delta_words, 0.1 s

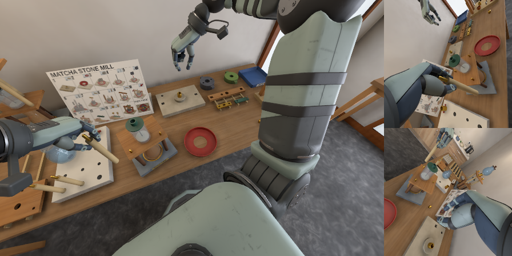R -30 268 429, 0 100 0, -96 0 -26, 10, tips 13 23 105, 13 55 105, 5 36 62, -8 34 55. L -261 298 140, 1 100 1, -31 1 -95, 11, tips 13 -34 104, 18 -60 107, 4 -56 106, -9 -34 56. Base. Head -32 57. Camera 630, 0 84 54, 100 0 0

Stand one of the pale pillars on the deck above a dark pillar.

R right 0 close 1t501500500i500499500m500500500r500500499 L right 45 up 27 away 14 cw 5 close 11t500492497i500505499m500503499r500500499 B500500500 E501500
